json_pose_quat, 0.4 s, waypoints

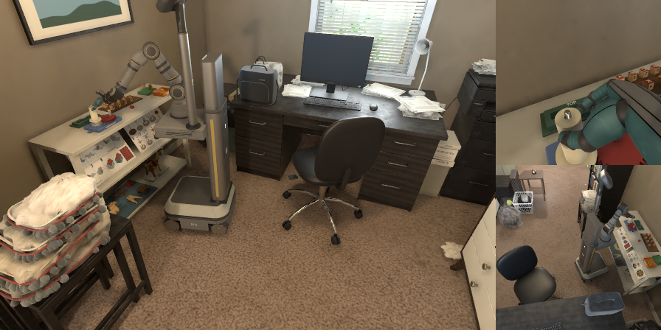R 561 138 932, 68 40 -62, 51 -86 0, 17, tips 13 19 104, 13 59 105, 6 38 52. Base. Camera -591 1682 1644, 11 -82 -56, -99 -13 0
{"arm": {"position": [0.561, 0.138, 0.932], "rotation": [0.115, -0.866, -0.240, -0.423], "gripper": 0.017, "thumb": [0.013, 0.019, 0.104], "index": [0.013, 0.059, 0.105], "middle": [0.006, 0.038, 0.052]}, "base": [0.000, 0.000, 0.000]}

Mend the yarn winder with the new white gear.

{"arm": {"position": [0.562, 0.137, 0.930], "gripper": 0.018, "thumb": [0.014, 0.017, 0.104], "index": [0.013, 0.060, 0.105], "middle": [0.006, 0.038, 0.053]}}
